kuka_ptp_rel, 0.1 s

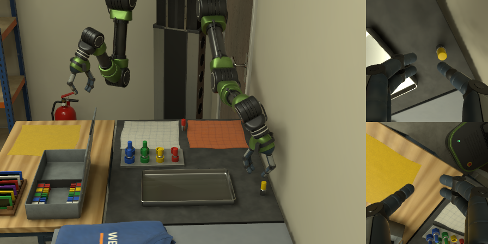R joints -3 6 141 -22 -109 -161, 440 -241 988, 0 0 -100, -86 51 0, 40, tips 0 -29 145, 12 28 146, -12 28 146. L joints 30 50 53 -26 -77 -134, 660 605 913, -2 -5 -100, 24 97 -6, 32, tips 0 25 145, 12 -24 146, -12 -24 147. Torso joints 577. Base. Camera 2124 862 1868, -83 -31 -46, -36 93 2

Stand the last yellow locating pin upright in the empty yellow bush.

R: GRIP(39.7)
L: PTP_REL {A1 0.32, A2 0.66, A3 -1.59, A4 0.00, A5 0.98, A6 0.14}
